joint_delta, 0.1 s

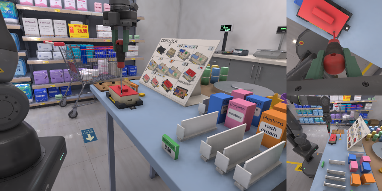R joints -41 8 88 0 84 165, 379 187 226, 1 1 -100, 83 -56 1, 31. Torso joints 378. Base. Camera 370 -440 266, 14 93 -33, 99 -14 3

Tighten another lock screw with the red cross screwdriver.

R499498497500505486469 B500500500
